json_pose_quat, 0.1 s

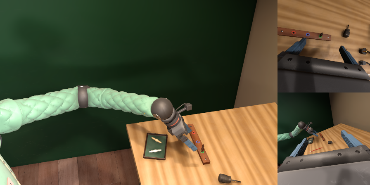R 802 -426 1107, 47 88 -7, 88 -47 -4, 110. L 883 31 908, 56 -28 -78, -29 -95 13, 110. Camera 322 -839 1981, 27 73 -63, 93 -36 -1
{"right": {"position": [0.802, -0.426, 1.107], "rotation": [0.364, -0.635, -0.363, -0.576], "gripper": 0.110}, "left": {"position": [0.883, 0.031, 0.908], "rotation": [0.107, 0.936, -0.120, 0.312], "gripper": 0.110}}

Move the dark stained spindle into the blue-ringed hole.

{"right": {"position": [0.802, -0.426, 1.108], "rotation": [0.364, -0.634, -0.364, -0.577]}, "left": {"position": [0.894, 0.028, 0.895], "rotation": [0.072, 0.941, -0.109, 0.312]}}
